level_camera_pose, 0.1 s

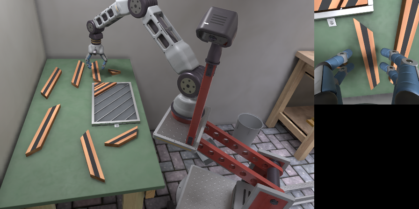R -311 688 1292, -3 100 -1, -99 -3 -13, 61, tips 18 -39 146, 18 39 146, -18 39 146, -18 -38 147. Base. Camera 767, 6 59 80, 99 -11 0
R422672573497600499401497487061t500500500i500500500m500500500r500500500 B500500500

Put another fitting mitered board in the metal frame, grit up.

R418675581500600501403500475062
